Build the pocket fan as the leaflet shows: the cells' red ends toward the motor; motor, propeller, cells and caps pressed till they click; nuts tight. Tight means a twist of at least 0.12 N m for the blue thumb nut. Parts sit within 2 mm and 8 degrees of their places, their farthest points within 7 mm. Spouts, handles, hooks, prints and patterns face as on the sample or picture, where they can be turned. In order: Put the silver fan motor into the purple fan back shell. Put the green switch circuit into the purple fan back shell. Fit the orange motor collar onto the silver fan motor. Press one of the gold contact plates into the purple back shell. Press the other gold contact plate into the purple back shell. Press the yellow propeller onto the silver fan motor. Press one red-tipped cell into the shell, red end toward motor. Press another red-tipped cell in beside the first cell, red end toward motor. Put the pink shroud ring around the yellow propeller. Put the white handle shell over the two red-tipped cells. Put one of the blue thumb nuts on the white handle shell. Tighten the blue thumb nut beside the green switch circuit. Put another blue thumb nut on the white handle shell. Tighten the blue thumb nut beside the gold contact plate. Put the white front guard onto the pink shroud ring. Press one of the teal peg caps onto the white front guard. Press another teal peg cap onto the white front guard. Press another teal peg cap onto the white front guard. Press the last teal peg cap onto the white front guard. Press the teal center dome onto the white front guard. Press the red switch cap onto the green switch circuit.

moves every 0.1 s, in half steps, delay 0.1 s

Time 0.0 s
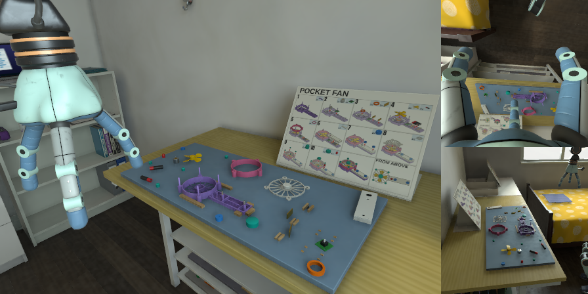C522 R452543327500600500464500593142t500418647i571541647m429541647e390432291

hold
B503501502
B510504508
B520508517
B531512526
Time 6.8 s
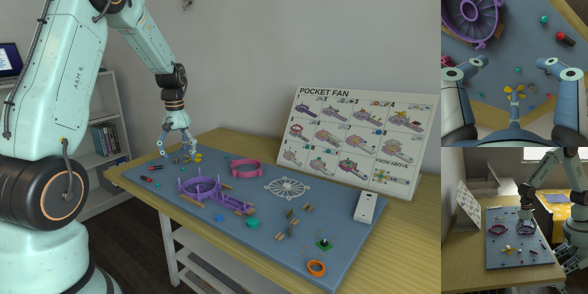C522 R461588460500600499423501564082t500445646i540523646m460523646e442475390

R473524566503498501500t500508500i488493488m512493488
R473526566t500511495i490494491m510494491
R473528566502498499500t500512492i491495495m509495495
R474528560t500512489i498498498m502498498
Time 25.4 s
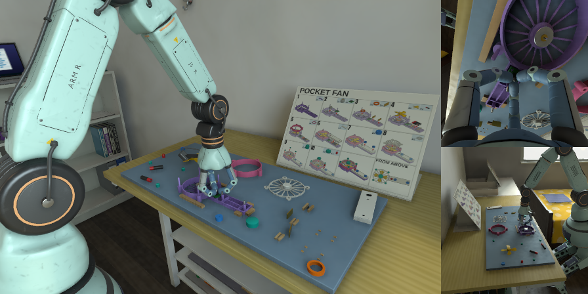C522 R491604417500600500568500573009t500488632i511506633m489506633e453474381

Rt500495500i504502500m496502500
hold
Rm497502500
Ri501501500
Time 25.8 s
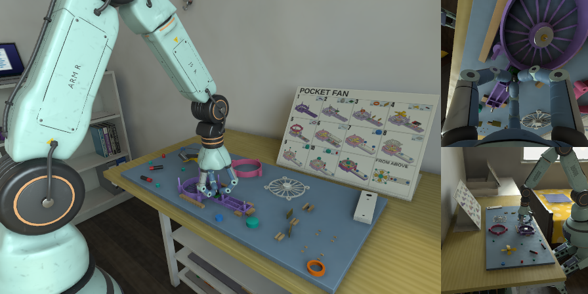C522 R491604417500600500568500573016t500484633i514507633m486507633e453474381

Ri501501500
hold
R500498500
hold
R500498500
hold
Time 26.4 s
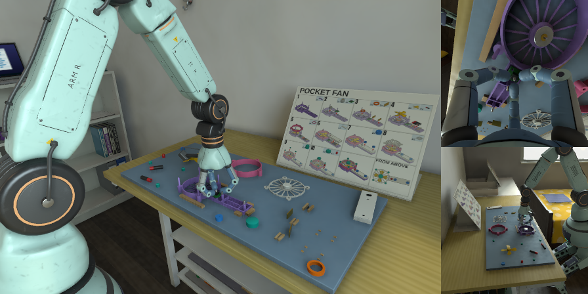C522 R491604417500600500568500573019t500483633i515508633m484508633e453474380

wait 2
R507478492t500488500i510506500m491506500
R515460478500498500500t500487501i511507500m489507500
R537466447500496500500t500489500
R556482420500494500500
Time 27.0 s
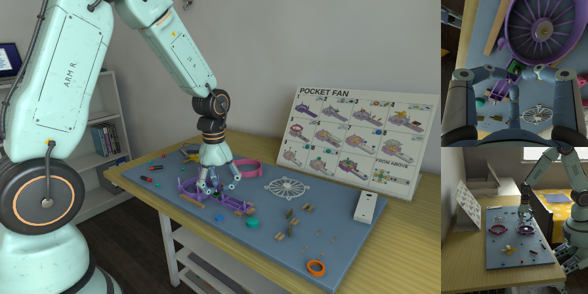C522 R493600415500600500568500574034t500474633i522512633m479512633e451472377

R569496406500490500500
R572504400500488500500
R574508399499488498500
R572508400499488498500
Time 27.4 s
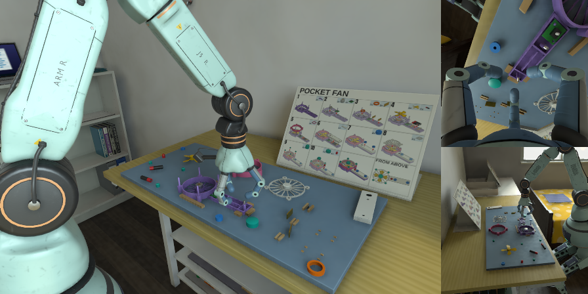C522 R504598399499600501563500577045t500470633i526515633m474515633e454471371

R572508400497488499500
R571508398497488499500
R573510397499488498500
R572510400499488498500
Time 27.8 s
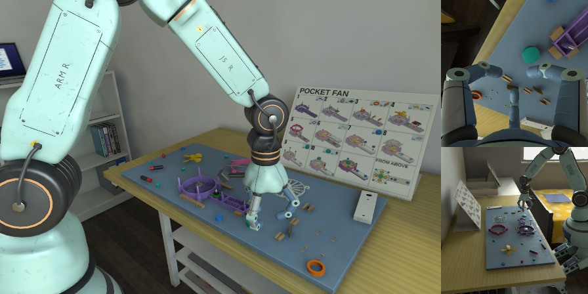C522 R521599374499600501555500583045t500470633i526515633m474515633e463474367

R567510407497490499500
R560510416497492499500
R544510439
R529510461499498498500
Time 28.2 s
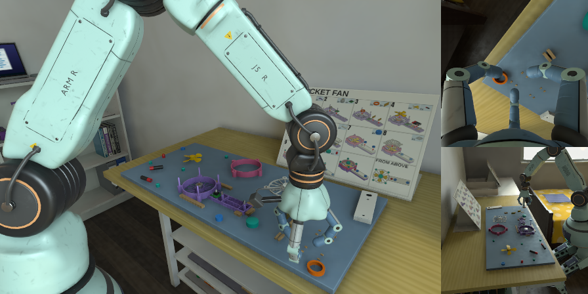C522 R534601356499600501549500587045t500470633i526515633m474515633e474479360

R514512481
R505512493
hold
hold
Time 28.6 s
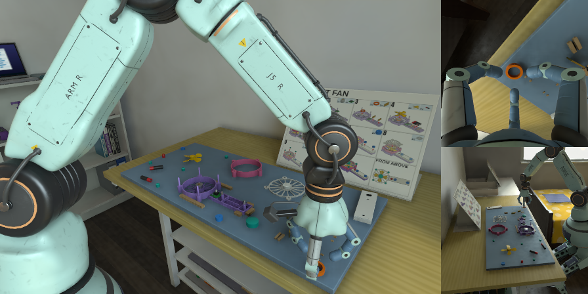C522 R540603348500600500548500588045t500470633i526515633m474515633e478481357

hold
hold
hold
R500512500
R500524500
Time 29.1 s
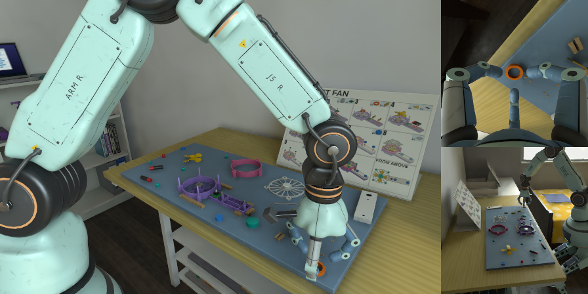C522 R540604348500600500548500588045t500470633i526515633m474515633e478481357

R500524500
R501516502
R498510501
R500508500
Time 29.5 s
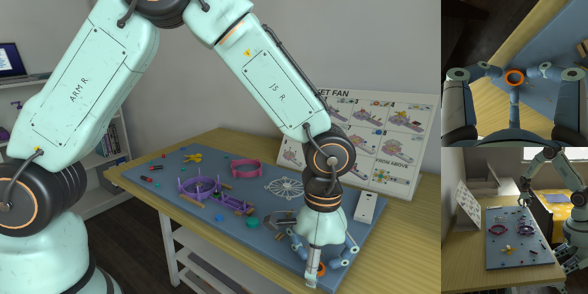C522 R540608348500600500548500588045t500470633i526515633m474515633e480483357

R500504500
hold
Rt500501499i497498499m503498499
Rt500503499i495497499m504497499
Ri494497498m506497498
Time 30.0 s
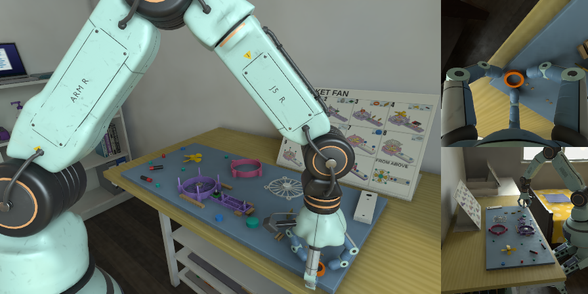C522 R540609348500600500548500588043t500470632i525515632m475515632e481484357

Rt500504499i494497498m506497498
Rt500503499i495497498m506497498
Rt500503499
Rt500503500i497498500m503498500
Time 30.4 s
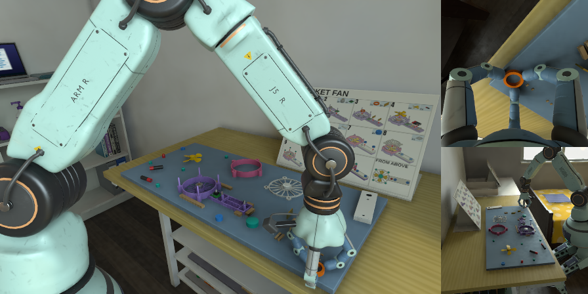C522 R539609348500600500548500588031t500474631i520511630m480511630e481484357

Rm503498500
Rt500503499i496498499m504498499
Rt500504499
R500500500m504498498
hold
Ri496498499
R500496500
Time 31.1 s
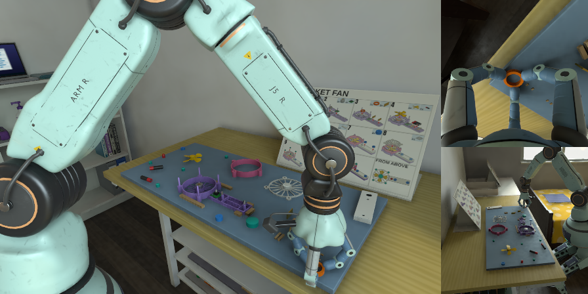C522 R540609348500600500548500588028t500476632i518511631m482511631e481484357

R496478505m504497498
R490458515500502500500
R468452541500504500500
R447460569500504500500
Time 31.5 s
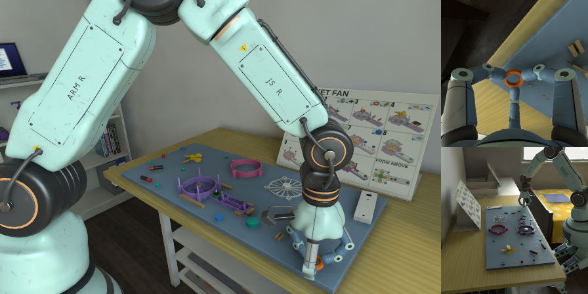C522 R539604350500600500549500587028t500476632i518511632m482511631e477481358

R434474587500506500500
R428486593501508502500
R428492593501508502500i495497497
R428494593501508502500
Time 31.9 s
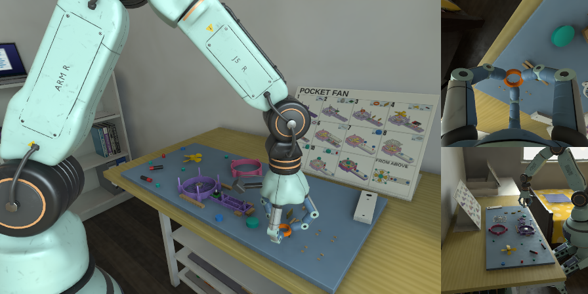C522 R525598367501600500553500585028t500476632i518511632m482511631e464474364

R428494593501510502500
R429494595501510502500
R428494596501510502500
R428494596501510502500
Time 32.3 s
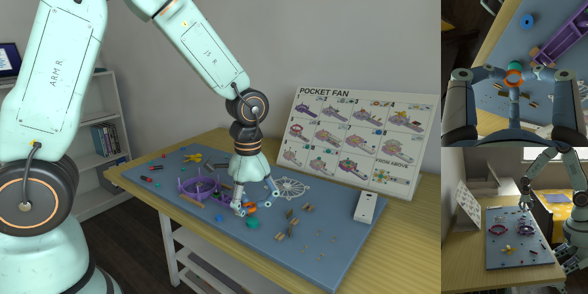C522 R510597388501600499558500581028t500476632i518511631m482511631e454470369

R428494596503510501500
R427494594503508501500
R425496595501508502500
R428498596501508502500
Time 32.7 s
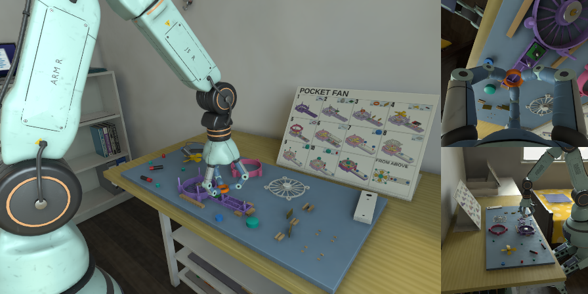C522 R494595408501600500564500577028t500476632i518511631m482511631e448469373

R434506587501506502500
R444516573501504502500
R463524548503504501500
R482526526
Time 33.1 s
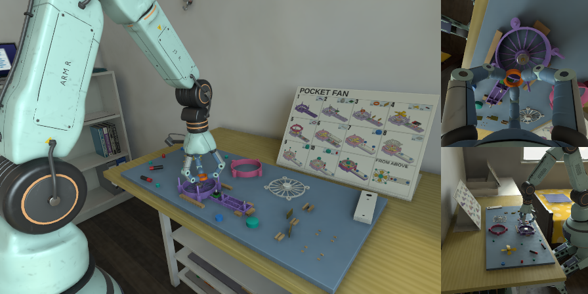C522 R480596427501600499568500574028t500476632i518511631m482511631e446471379

R492524511
R497516504501500502500
hold
hold
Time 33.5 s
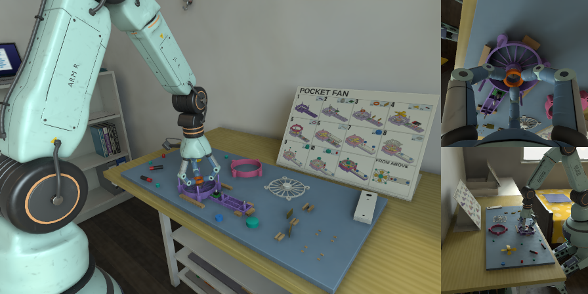C522 R478601430501600500568500573028t500476632i518511631m482511631e448473383

hold
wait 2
R500506500
R501510502
R503508501
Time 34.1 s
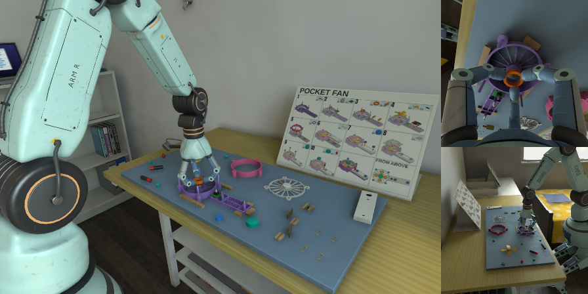C522 R478601430500600500568500573028t500476632i518511631m482511631e448473383

R502506499
R500506500
R500506500
R500506500i495498497m504498499
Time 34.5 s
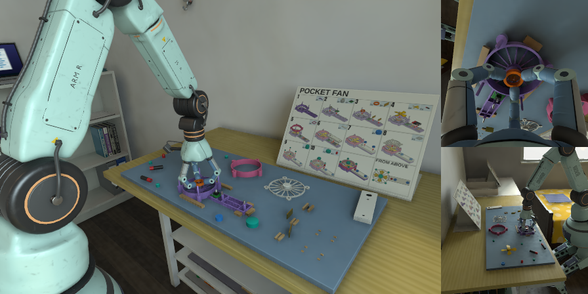C522 R478603430500600500568500573028t500476632i518511631m482511631e449474384

hold
hold
R500502500
hold
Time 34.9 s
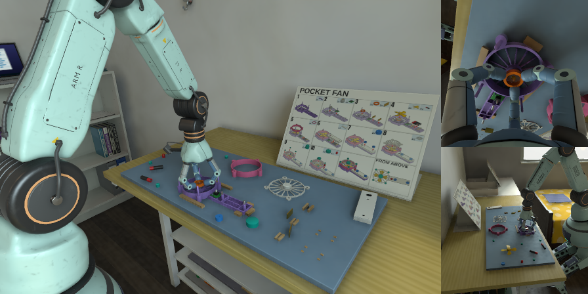C522 R478604430500600500568500573028t500476632i518511631m482511632e449474385

hold
R500504500t500505498i494496496m508497496
R500508500t500511495i486492491m515492490
R500512500t500517490i479488483m522488482
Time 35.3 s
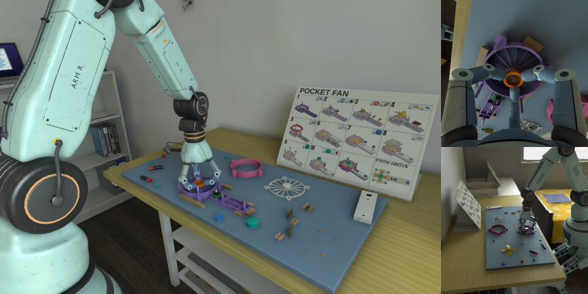C522 R478604430500600500568500573027t500477632i518511631m482511631e449474385

R500514500t500518489i477487481m523487481
R500518500t500517490
R500520500t500516492
R500522500
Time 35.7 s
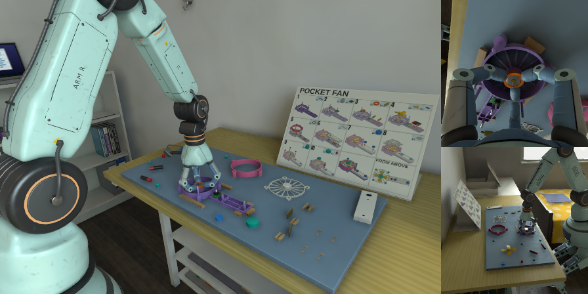C522 R478607430500600500568500573026t500478630i518511630m483511631e450475386

R500526500t500516490i478487483m522486482
hold
hold
R498516501
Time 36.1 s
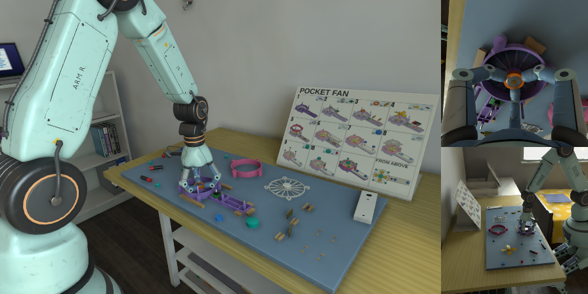C522 R478607430501600501568499573025t500478629i518511630m483511630e450475387

R498508501
R498504501
R498500501
hold
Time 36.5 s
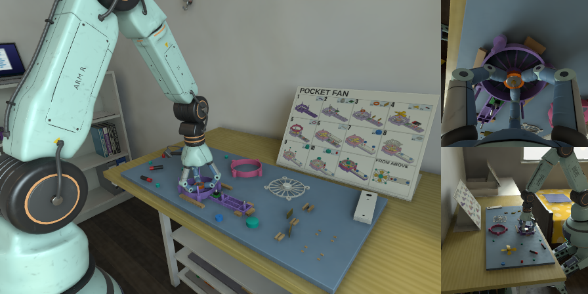C522 R478607430500600500568500573025t500478630i518511630m483511630e450475386

hold
Rt500512494i483490488m517489488
Rt500504498i493496497m507496497
Rt500499500i501500500m499500500
Rt500497500i502501500m498501500
R500502500t500496500i503502500m497502500
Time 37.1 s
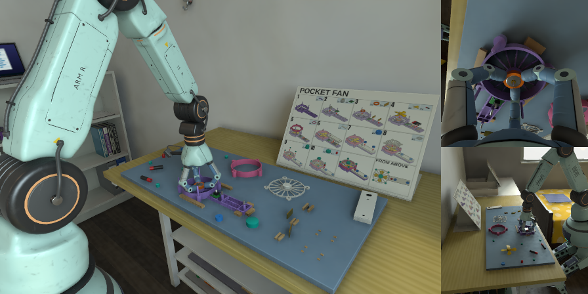C522 R478607430500600500568500573027t500477630i518511631m482511631e450475386

Ri503502500
hold
Rt500497500i503502501m497502501
Ri503502501
Rt500496501i504503502m496502501
Rt500496501m496503501
Rt500496501i504503502
Rt500496501i504503502m496503501
Rt500496502i505503502m496503502
Rt500496502m496503502
Rt500496502i504503502m496503502
Rt500496502i504503502m496503502
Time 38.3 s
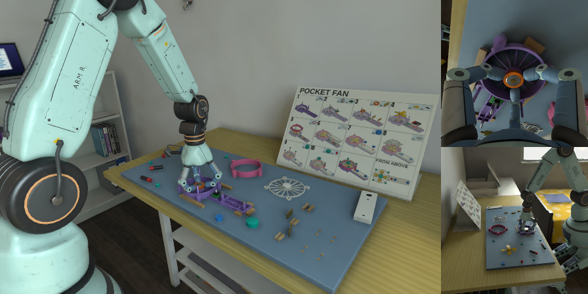C522 R478606430500600500568500573035t500473629i521513630m479513630e450475386

hold
Rt500496501
R500502500t500496501
R500486500m497502502
R500466500t500494504i502501502m497500502
R500444500t500503501i493495497m507495497
R500434500t500510498i485491492m514491492
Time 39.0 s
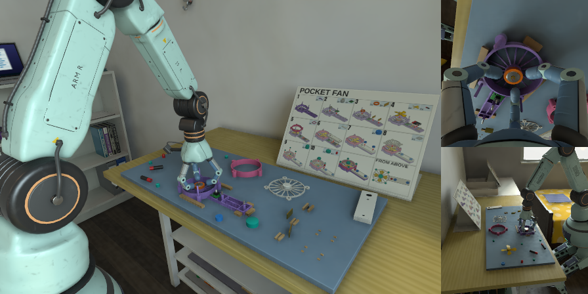C522 R478603430500600500568500573043t500469631i525515632m476515632e448473384

R500444500t500501500i498499500m501499500
R501460502t500499501i506503503m493503503
R501480502
hold
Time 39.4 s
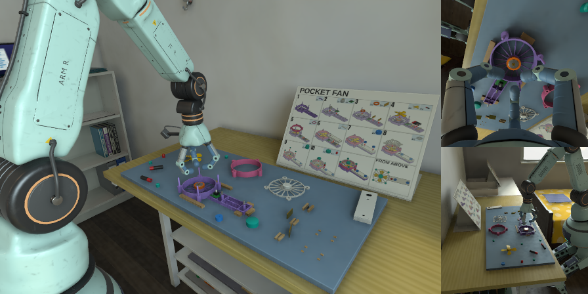C522 R478591430500600500568500573032t500472632i519511630m481511630e444469377

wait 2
Ri501501501m500501501
Rt500494506i506504506m495504506
Rt500481512i520512514m480512514
Rt500462515i531518515m469518515
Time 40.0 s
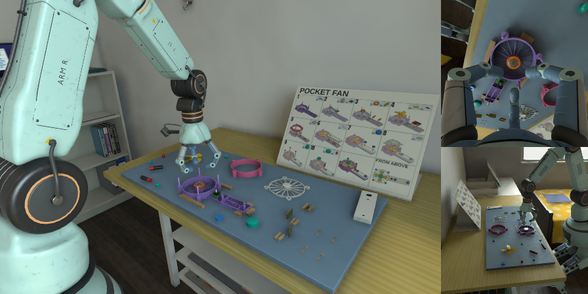C522 R478590430500600500568500573043t500470634i526515634m474515634e444469377

Rt500455508i536521508m464520508
Rm475514502
Rt500483498i517510498m483510498
Rm492505498
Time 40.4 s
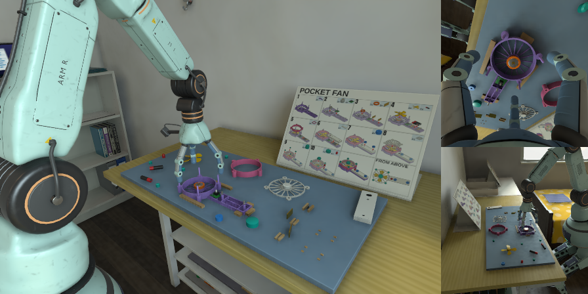C522 R478590430500600500568500573131t500424648i563536648m437536648e444469377

hold
Rt500502500i497498500m502499500
R509490491500502500500t500515500i490494500m510494500
R521480479500506500500t500513500i490494500m510494500
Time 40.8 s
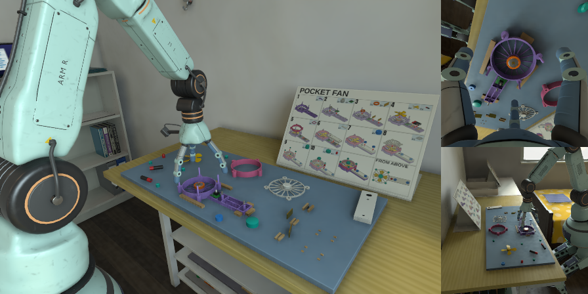C522 R478590430500600500568500573142t500419647i570541647m430541647e444469377

R537484463500514500500t500510499i491495499m509495499
R550496451500524500500t500505499i491495499m509495499
R558506444500532500500t500504500i491494500m510494500
R560508443500538500500t500505500i490494500m511494500
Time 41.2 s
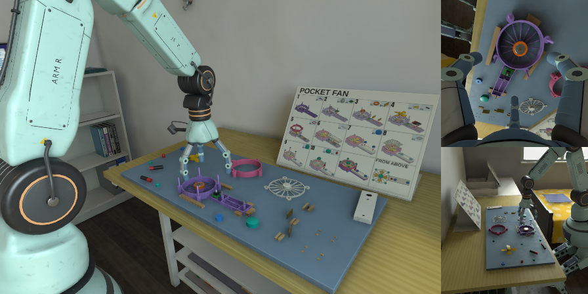C522 R485587423500600500576500565116t500434647i557533647m443533646e444468373

R560510443499542498500t500506500i489494500m511494500
R559510442499544498500t500508500i490494500m510494500
R559510442498546501500t500508500i490494500m510494500
R560508443498548501500t500508500i490494500m510494500
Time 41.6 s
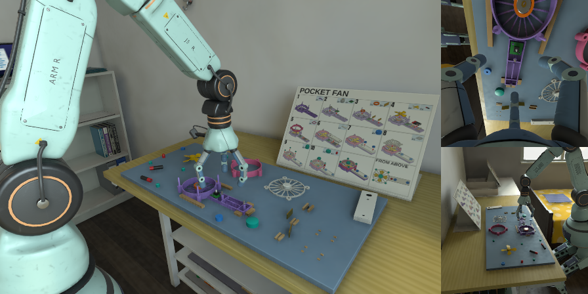C522 R498589410500600501592500539092t500441647i545526647m456526646e447468372

R560510443499550498500t500508500i490494500m510494500
R557510443499550498500t500509500i489494500m510494500
R557510443499548498500t500511500i489494500m510494500
R559510442499546498500t500512500i489494500m510494500
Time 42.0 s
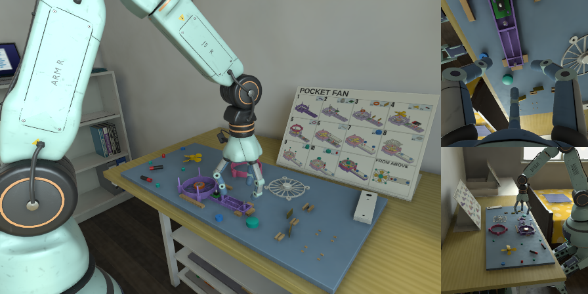C522 R509591399499600501600500507071t500450647i535520647m466520647e453470371

R560510443499542498500t500512500i489494500m510494500
R560510443499540498500t500512500i490494500m510494500
R557510443500536500500t500512500i495497500m504497500
R554512445500532500500t500512500i496498500m505497500
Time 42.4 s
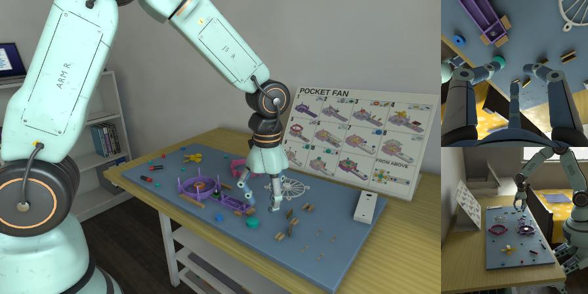C522 R522593386500600500596500474042t500464647i522513647m477513647e461473369

R546512456497524499500t500505499i497498499m502499499
R532512471497512499500t500506497i489493495m512494495
R518512483499506498500t500503500i499499500m501500500
R507512492t500508498i491495496m509495496
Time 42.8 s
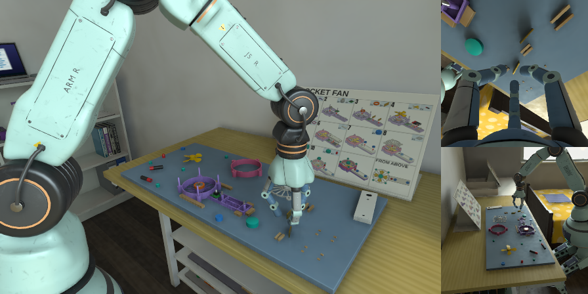C522 R533596375499600500588500453023t500477646i515508646m484509645e469477367

Rt500514494i485492491m515491491
Rt500499501i503502501m497501501
Rt500496503i509505504m491505504
Ri510507505m490507505
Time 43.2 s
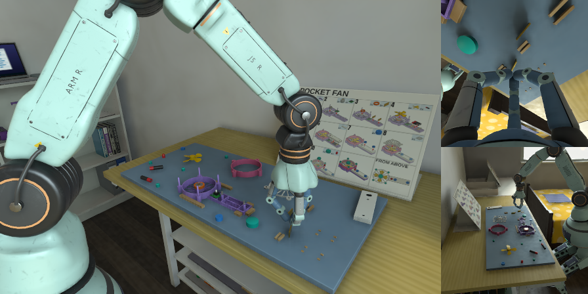C522 R534598374500600500588500452002t500487642i506503641m493503641e470478367

R500502500
Rm498501501
hold
hold
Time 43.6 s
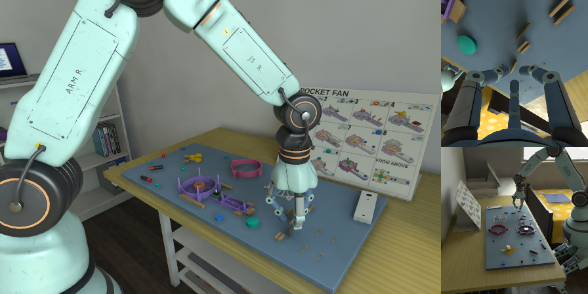C522 R534598374500600500588500452022t500481646i516509646m483509646e470478367

R499512503500490500500
R497526504500482500500
R499526503
R501518502500496500500
